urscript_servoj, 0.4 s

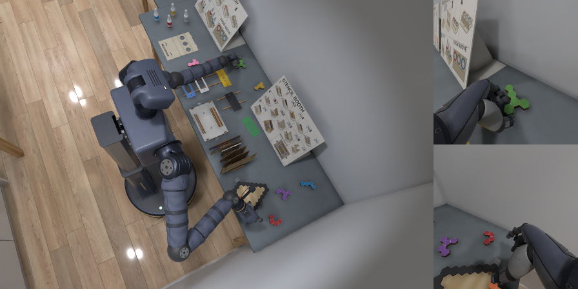R joints -50 59 26 129 9 -73 125, 363 -516 928, 47 1 -88, 11 -99 5, 58, tips 15 -4 124, 15 96 126, 6 43 74, -10 40 66, -21 39 59. L joints 36 11 -2 52 -13 -46 78, 731 356 819, 46 -24 -86, -47 -89 0, 19, tips 15 -24 124, 15 -71 125, 6 -44 74, -10 -40 66, -22 -39 60. Torso joints 761. Base. Camera 1 -520 2351, 22 27 -94, 90 -44 9
servoj([-0.8784, 1.0359, 0.4488, 2.2481, 0.1542, -1.2760, 2.1869]) # right
rq_move(100) # right
set_thumb([0.015, -0.004, 0.124]) # right
set_index([0.015, 0.096, 0.126]) # right
set_middle([0.006, 0.043, 0.074]) # right
set_ring([-0.010, 0.040, 0.066]) # right
set_little([-0.021, 0.039, 0.059]) # right
servoj([0.6199, 0.1903, -0.0401, 0.9095, -0.2288, -0.8011, 1.3603]) # left
rq_move(206) # left
set_thumb([0.015, -0.024, 0.124]) # left
set_index([0.015, -0.071, 0.125]) # left
set_middle([0.006, -0.044, 0.074]) # left
set_ring([-0.010, -0.040, 0.066]) # left
set_little([-0.022, -0.039, 0.060]) # left
set_torso([0.761])
set_base([0.000, 0.000, 0.0000])

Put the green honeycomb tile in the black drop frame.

rq_move(99) # right
set_index([0.015, 0.097, 0.125]) # right
set_middle([0.006, 0.044, 0.074]) # right
servoj([0.6212, 0.1895, -0.0399, 0.9008, -0.2325, -0.7937, 1.3633]) # left
rq_move(226) # left
set_thumb([0.015, -0.030, 0.124]) # left
set_index([0.015, -0.066, 0.125]) # left
set_little([-0.021, -0.039, 0.060]) # left
set_base([0.000, 0.000, -0.0002])
